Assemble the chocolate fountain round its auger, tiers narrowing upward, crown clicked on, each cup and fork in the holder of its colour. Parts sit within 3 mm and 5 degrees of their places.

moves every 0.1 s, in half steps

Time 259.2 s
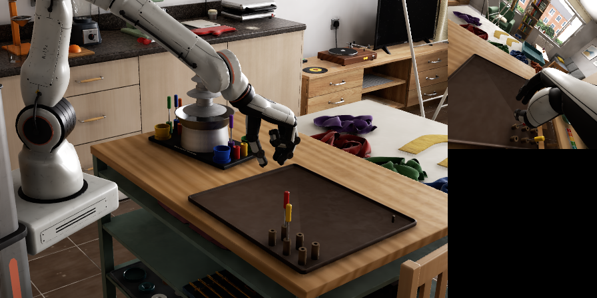C521 R532653627507600503592492538023t520545676i534589678m509589678r486558587l470557579e411539618

R520504398500504500500
R519504399
R520506398497502500500
R519510405497502500500
R514522428
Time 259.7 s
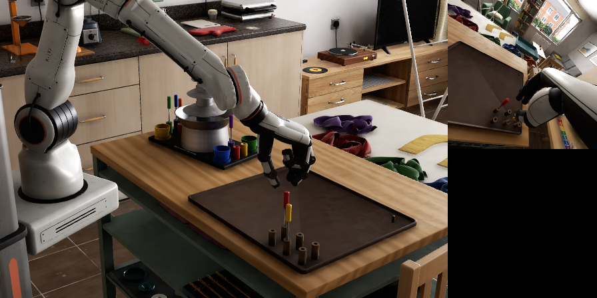C521 R537654599507600504593492536023t520545676i533589678m509589678r486558587l470557579e420541611

R507530455
R502520483
R499506499
hold
hold
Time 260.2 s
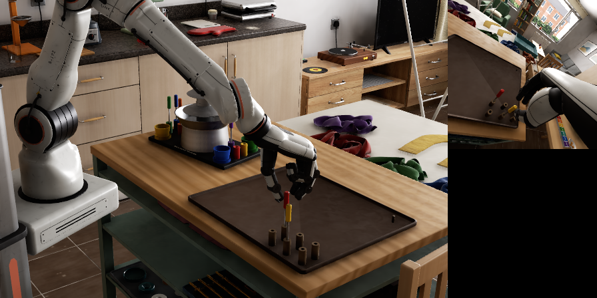C521 R539659593507600503593493536023t520545676i533589678m509589678r486558587l470557579e424543608

R499498501
hold
R497498503
R496498504
hold
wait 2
